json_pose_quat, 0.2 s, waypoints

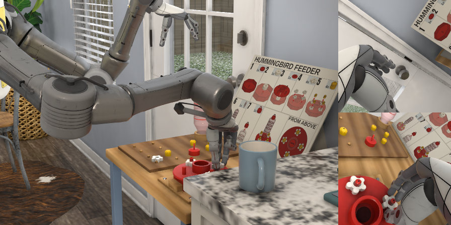R 666 -345 57, 0 0 -100, 57 82 0, 25, tips 15 29 134, 26 71 135, 7 69 135, -11 47 60. L 698 212 312, 18 27 -95, -98 3 -18, 104, tips 9 10 133, 25 -112 135, 6 -113 135, -11 -113 131. Base. Camera 273 -1521 508, 21 95 -25, 98 -22 -1
{"right": {"position": [0.666, -0.345, 0.057], "rotation": [0.001, 0.298, 0.955, 0.001], "gripper": 0.025, "thumb": [0.015, 0.029, 0.134], "index": [0.026, 0.071, 0.135], "middle": [0.007, 0.069, 0.135], "ring": [-0.011, 0.047, 0.060]}, "left": {"position": [0.698, 0.212, 0.312], "rotation": [0.161, -0.695, 0.701, 0.030], "gripper": 0.104, "thumb": [0.009, 0.010, 0.133], "index": [0.025, -0.112, 0.135], "middle": [0.006, -0.113, 0.135], "ring": [-0.011, -0.113, 0.131]}, "base": [0.000, 0.000, 0.000]}

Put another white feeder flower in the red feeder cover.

{"right": {"position": [0.666, -0.345, 0.058], "gripper": 0.026, "thumb": [0.015, 0.028, 0.134], "index": [0.026, 0.072, 0.135], "ring": [-0.011, 0.046, 0.060]}, "left": {"rotation": [0.157, -0.695, 0.701, 0.029]}}
